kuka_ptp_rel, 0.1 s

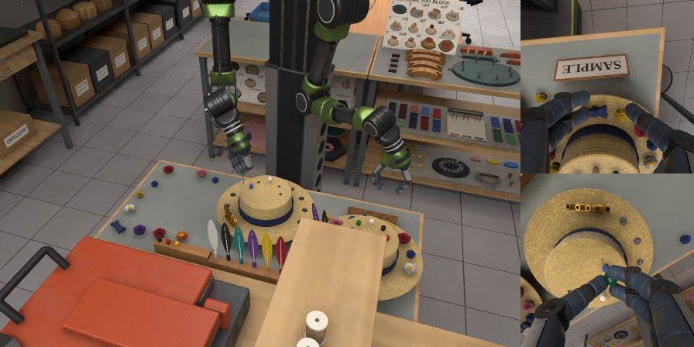R joints -33 6 115 26 -90 155, 406 66 223, -13 3 -99, -36 -93 2, 0, tips 0 -8 145, 12 9 147, -12 9 146. L joints 60 -23 133 -20 -75 -150, 191 488 170, 0 0 -100, -3 100 0, 40, tips 0 29 146, 12 -28 146, -12 -28 146. Torso joints 731. Base. Camera 1324 677 1086, -67 -40 -62, -51 86 -1

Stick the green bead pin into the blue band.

R: PTP_REL {A1 -1.38, A2 -0.95, A3 0.39, A4 -0.70, A5 0.99, A6 0.87}
L: PTP_REL {A1 -0.09, A2 0.04, A3 -0.05, A4 -0.07, A5 -0.03, A6 0.07}
L: GRIP(39.5)
